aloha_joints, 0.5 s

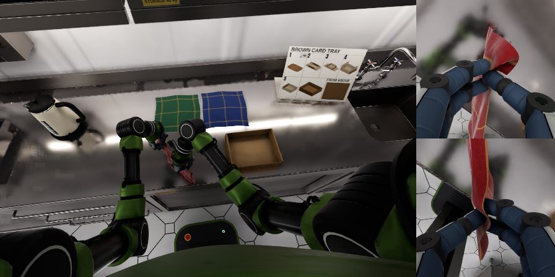R joints -30 7 98 42 -108 92, 403 47 142, -1 0 -100, 64 -77 0, 0, tips 0 -8 144, 12 2 146, -12 2 145. L joints -2 4 102 29 -78 133, 528 152 142, 0 0 -100, 64 -77 0, 0, tips 0 6 146, 12 -4 147, -12 -3 146. Torso joints 840. Base. Camera 98 -9 928, 48 -7 -88, -15 -99 0
[-0.037, 0.065, 1.778, 0.510, -1.362, 2.323, 0.00, 0.000, 0.006, 0.146, 0.012, -0.004, 0.147, -0.012, -0.003, 0.146, -0.527, 0.126, 1.702, 0.729, -1.881, 1.612, 0.00, 0.000, -0.008, 0.144, 0.012, 0.002, 0.146, -0.012, 0.002, 0.145, 0.840, 0.000, 0.000, 0.000]

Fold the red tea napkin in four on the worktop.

[-0.081, 0.098, 1.673, 0.479, -1.289, 2.335, 0.00, 0.000, -0.024, 0.125, 0.012, 0.023, 0.132, -0.012, 0.019, 0.133, -0.470, 0.125, 1.632, 0.732, -1.865, 1.517, 0.00, 0.000, 0.019, 0.127, 0.012, -0.019, 0.133, -0.012, -0.019, 0.133, 0.840, 0.000, 0.000, 0.000]
